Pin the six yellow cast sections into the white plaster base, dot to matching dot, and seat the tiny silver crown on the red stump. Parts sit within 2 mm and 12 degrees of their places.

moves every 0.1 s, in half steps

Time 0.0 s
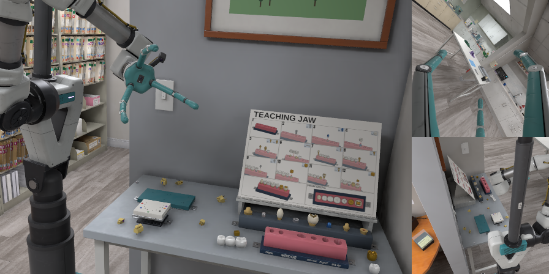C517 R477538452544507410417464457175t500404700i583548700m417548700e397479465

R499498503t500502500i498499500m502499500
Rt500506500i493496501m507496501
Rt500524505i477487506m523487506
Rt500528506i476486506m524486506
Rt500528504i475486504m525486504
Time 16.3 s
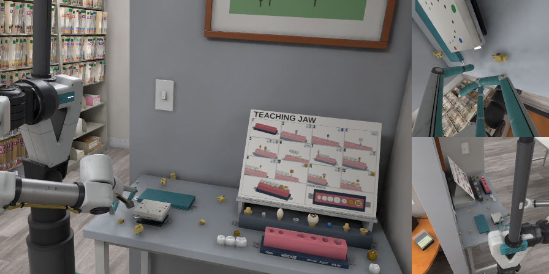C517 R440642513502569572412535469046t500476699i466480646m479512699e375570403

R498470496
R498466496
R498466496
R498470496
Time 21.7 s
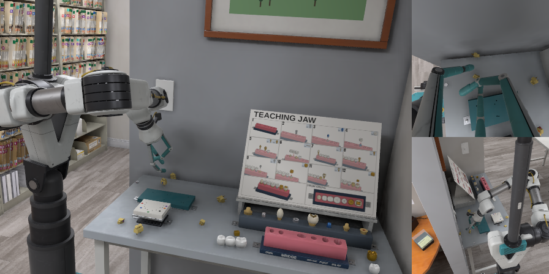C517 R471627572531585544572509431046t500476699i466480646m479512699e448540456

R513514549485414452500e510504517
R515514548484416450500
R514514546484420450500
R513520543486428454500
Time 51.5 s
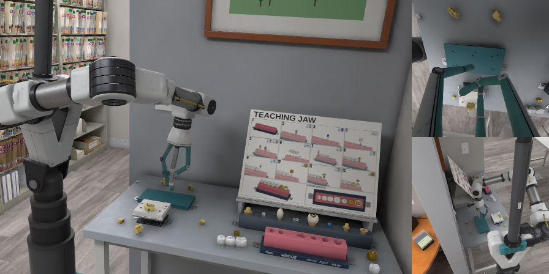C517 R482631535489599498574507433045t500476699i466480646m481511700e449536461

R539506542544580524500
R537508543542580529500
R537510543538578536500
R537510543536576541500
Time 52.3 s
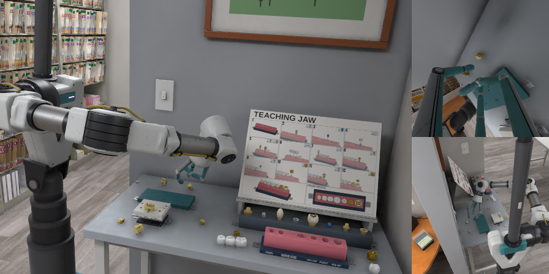C517 R493633553472577557482554418045t500476699i466480646m481511700e449563452

R525532535522546545500e499580507
R515542524517532532500e500570509
R509546516511518519500
R504540509
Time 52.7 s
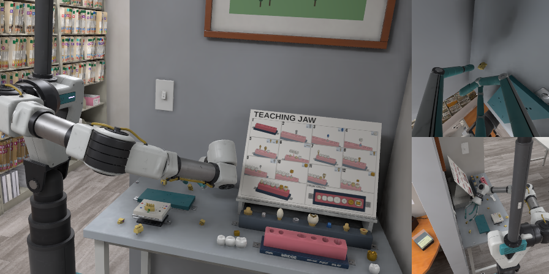C517 R497639559470563571453555431045t500476699i466480646m481511700e449575454

R500528504
hold
hold
hold
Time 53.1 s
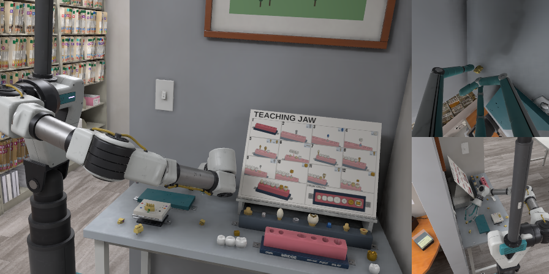C517 R497643559470562572451555432045t500476699i466480646m481511700e448578454

hold
Rt500502500m502499500
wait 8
R498502505500502500500
R498504510500504500500
R496510515
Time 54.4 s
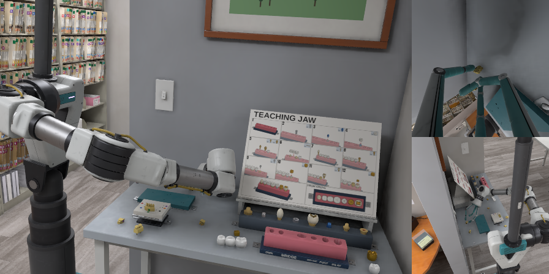C517 R497643560471562572451555433042t500478699i466480646m483510700e448578454

R496512520500504500500
R495512518
R493508514
R495504509
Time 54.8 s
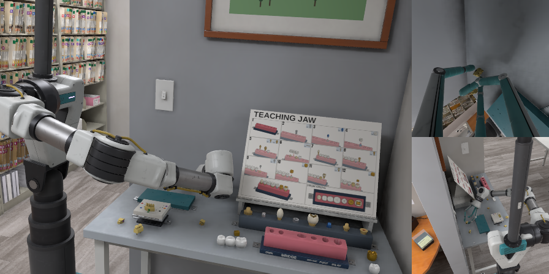C517 R496645562472562573449555433042t500478699i466480646m483510700e448579454

hold
hold
hold
Rt500502501m503498501
hold
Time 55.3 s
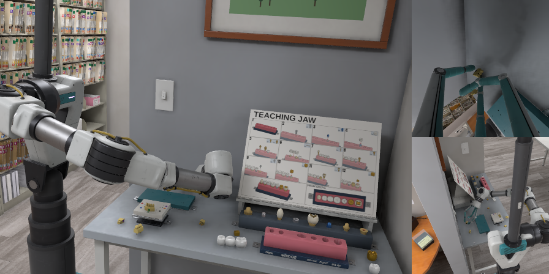C517 R496645563472562573450555433040t500479700i466480646m484509701e448580455

Rt500502501m504497500
Rt500503501m505497499
Rt500504500m505497499
Rt500505500m505497499
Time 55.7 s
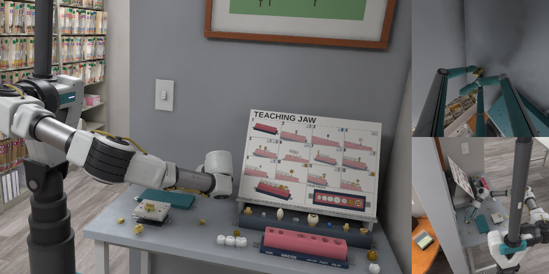C517 R496645563472562573450555433033t500483701i466480646m490506700e448580455

Rt500505500
Rt500505499m505497499
Rt500507499m505496499
Rt500508498m505494499
Rt500508498m505493498
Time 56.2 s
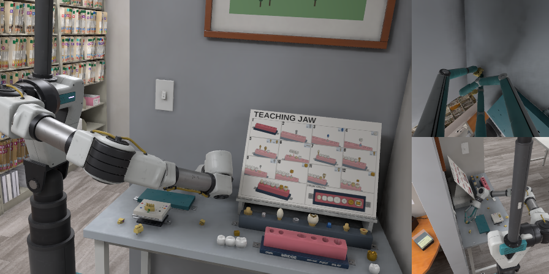C517 R496645563472562573450555434031t500485701i466480646m491507701e448580455

Rt500508497m504492497
hold
hold
R501494497
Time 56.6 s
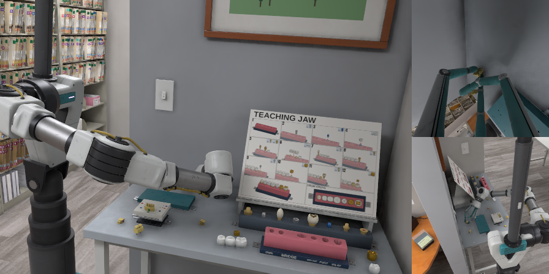C517 R496645563472562573450555434031t500486701i466480646m491507700e448580455

R503488492
R506470484
R506452480
R500432467495502504500
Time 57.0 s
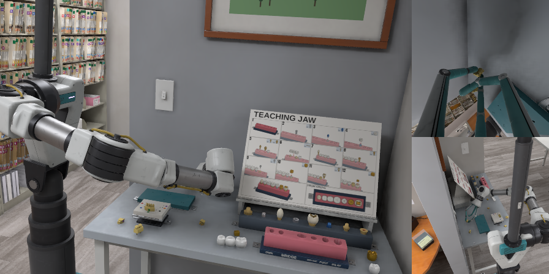C517 R497641560472562573450555434031t500486701i466480646m490507700e448577453

R491422451489506509500
R481420428480510518500e485420461
R471426406470512527500
R466432390461516535500
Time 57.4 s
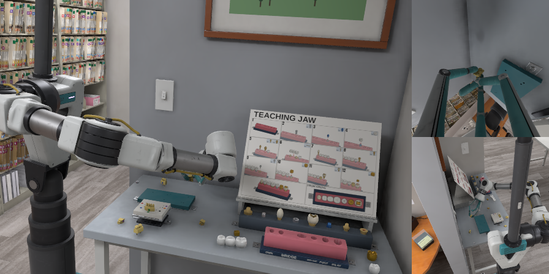C517 R495629548470567568442544431031t500486701i466480646m490507700e445565446

R463438383454520538500
R459442380446526542500
R457444381440530542500e476398491
R457450385433534541500
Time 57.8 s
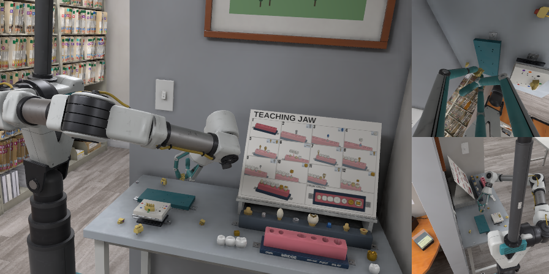C517 R488620526462577552426508434031t500486701i466480646m490507700e440549441

R459454394426536540500
R460464406422538537500
R462472416420540532500e501438530
R462482431417542526500
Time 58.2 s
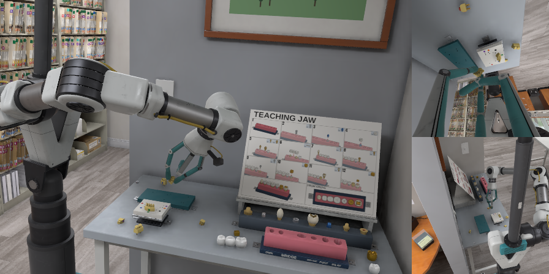C517 R481614507453585526416466458031t500486701i466480646m490507700e438533445

R467492447417542520500
R470502463416544514500e518460554
R473512479416544507500e525472561
R474524496415542501500
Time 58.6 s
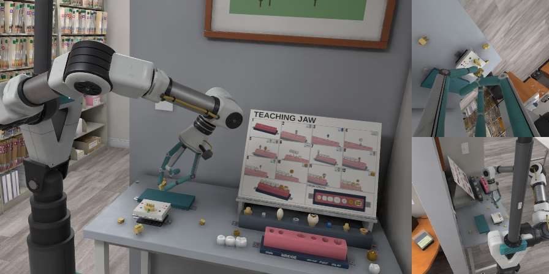C517 R475614497448586497414448503031t500486701i466480646m490507700e440526453

R480534514415540497500e543490590
R485546529424534492500e548514588
R490554535439528490500
R494548531460518494500
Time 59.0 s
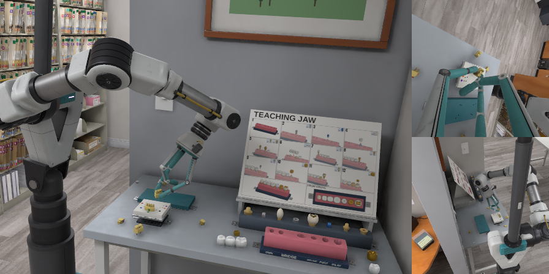C517 R472621498447580470418462542031t500486701i466480646m490507700e448526468

R496534521478510495500
R496518511
R495508504497502499500
hold
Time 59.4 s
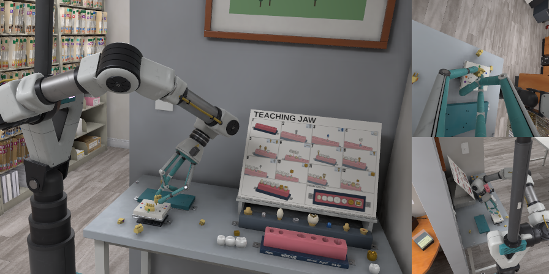C517 R472626500448577464419468549031t500486701i466480646m490507700e450528473

R499498503
hold
hold
hold
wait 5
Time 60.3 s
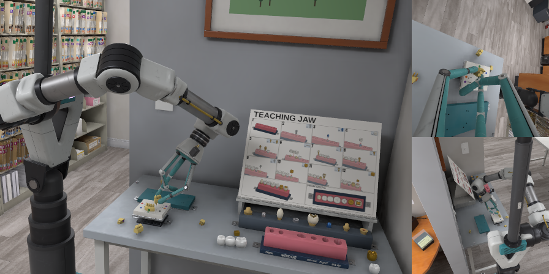C517 R472626500447577465419468550031t500486701i466480646m490507700e450528473

R500500504497496499500
R498502505497494499500
R499506507497490499500
R497510508498490501500
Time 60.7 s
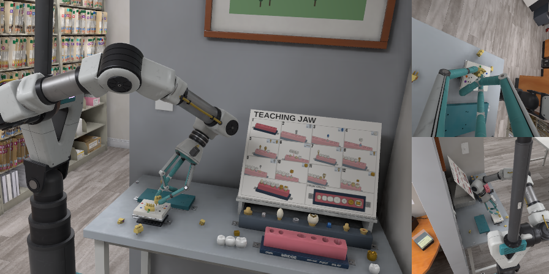C517 R472627500449577462417469547031t500486701i466480646m490507700e451528474

R498516505498492501500
R498518505
R499516503
R499512503
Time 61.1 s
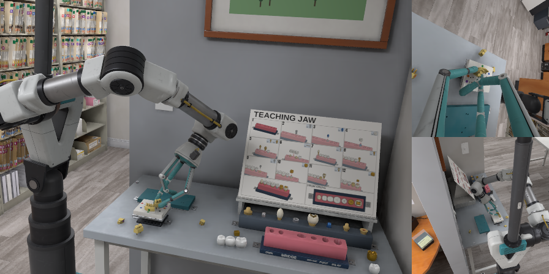C517 R472630501450577460416468545031t500486701i466480646m490507700e452530476

R499508503
R499504503
hold
hold
hold
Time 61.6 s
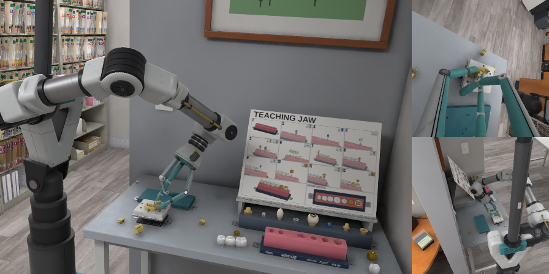C517 R472631501450577460416469545031t500486701i466480646m490507700e452531476

R498500501
hold
R498502501
R499504503
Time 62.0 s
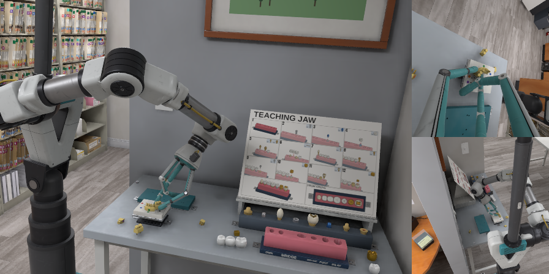C517 R472631501450577460416468545031t500486700i466480646m490507700e452531475

hold
R499502503
hold
hold
hold
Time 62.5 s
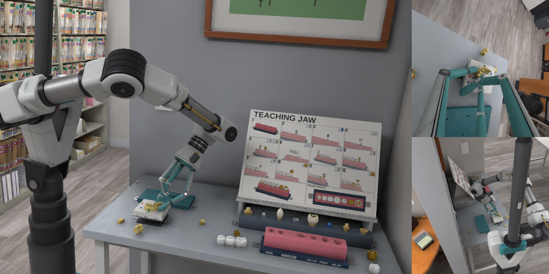C517 R472632501450577460416468545031t500486700i466480646m490507700e452531476

Rt500497499m497502500
Rm497502499
R499498503m497502499
Rt500496500m497502500
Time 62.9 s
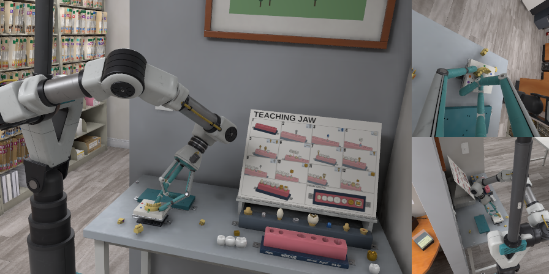C517 R472632501450577460416468545035t500484699i466480646m487509700e452531476

Rt500495501m498501501
Rt500494501m500500501
Rt500493501
Rt500493501
Rt500492502
Rt500491502
hold
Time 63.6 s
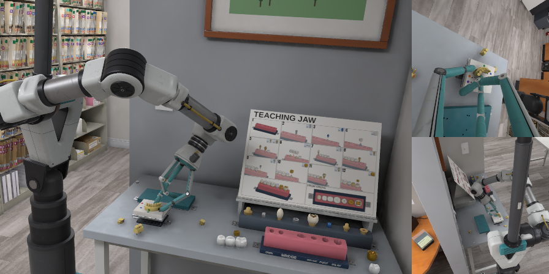C517 R472632501450577460416469545039t500478700i466480646m486509701e452531476

hold
Rt500492502
hold
R500498500t500489502
R500492500t500487502
R501482502500498500500t500486501
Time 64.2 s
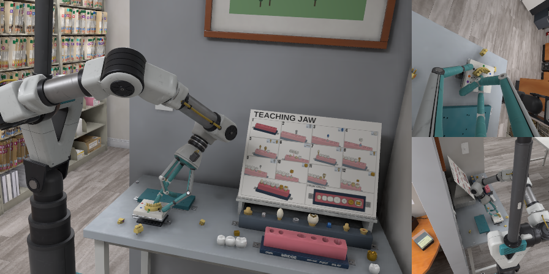C517 R472631501450577460416469545044t500470701i466480646m486509701e452531476

R503468501502498499500
R516460502509492496500t500503499m499500500
R540462502519484489500t500511499m499500499
R572478498534472483500t500512499
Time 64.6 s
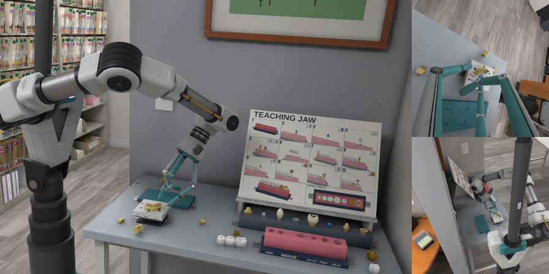C517 R477625501455581463413469537043t500472700i466480646m486509700e450527474

R604498497546460475500
R620516494551452468500t500503499m499500500e489536432
R623528495550450464500e489548426
R603536495541458469500t500501500
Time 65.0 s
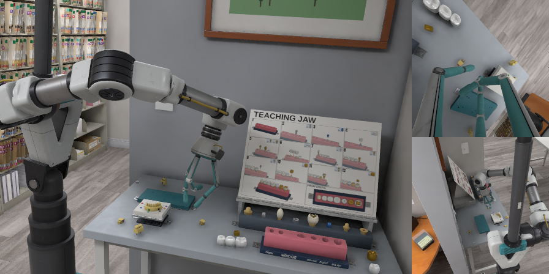C517 R498629501478595480402478504041t500477699i466480646m485509700e448531464

R573546498529470476500
R544548500518482485500
R521544502
R508528503502496495500
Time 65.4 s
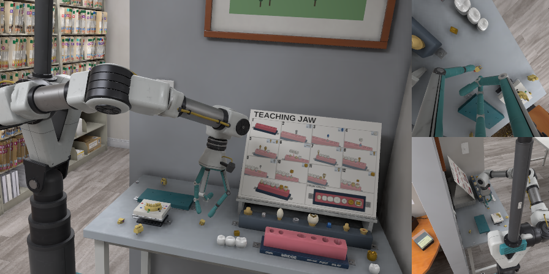C517 R507638501487598488401486492040t500478700i466480646m485509700e448538458

R499516503
hold
hold
hold
hold
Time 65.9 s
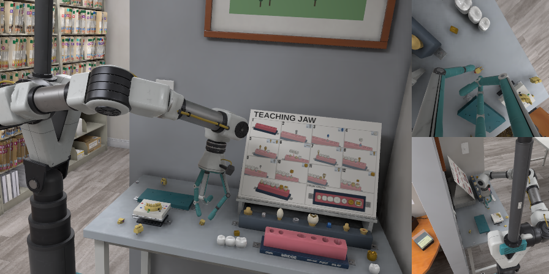C517 R507639501488599488401487491040t500478700i466480646m485509700e448539458

R499496503
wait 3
R497502503500502500500
R496508502502504499500
R495516502503506501500
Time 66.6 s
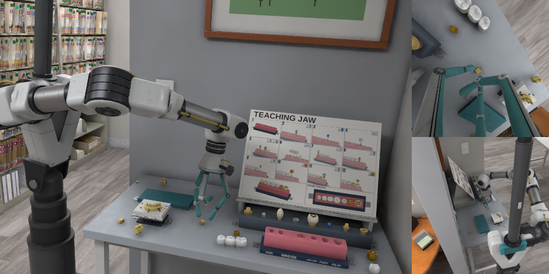C517 R507640501488599488401487492040t500478700i466480646m485509700e448539458

R494520501
R494520501
R496516502500502500500
hold
